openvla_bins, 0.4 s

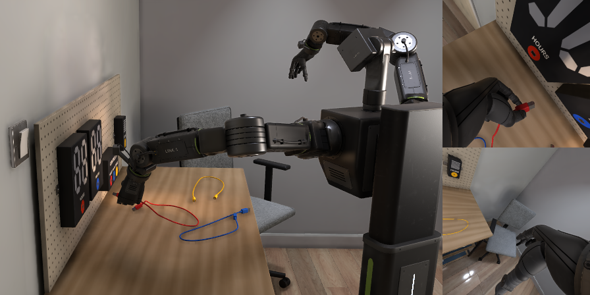R 300 -272 1961, -2 97 24, -46 -22 86, 81, tips 13 -10 103, 18 89 104, 3 90 105, -11 90 102, -24 88 86. L -284 140 1457, -31 25 92, 23 -92 33, 1, tips 15 -29 104, 16 -48 105, 6 -38 53, -9 -36 47, -18 -35 43. Base. Camera 654, 3 -97 -24

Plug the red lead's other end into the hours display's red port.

128 128 128 128 128 128 255 128 128 128 128 128 128 128 128 128 128 128 128 128 128 128 125 134 108 174 101 109 0 128 128 128 128 128 128 128 128 128 128 128 128 128 128 128 128 128 128
